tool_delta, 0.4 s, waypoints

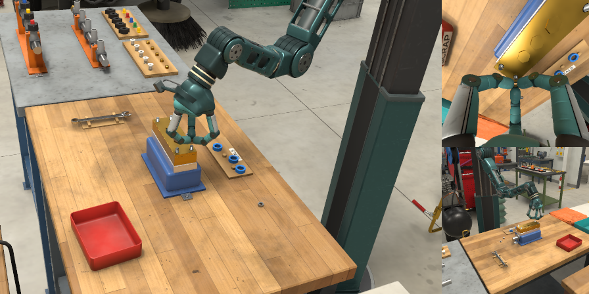R -10 670 1021, 0 100 0, 82 0 57, 8, tips 0 -12 136, 11 6 136, -10 6 136. Base. Camera 807, 5 55 83, 100 -9 0

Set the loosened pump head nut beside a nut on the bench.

R499502499500500500492t500506496i492494494m507495495 B500500500
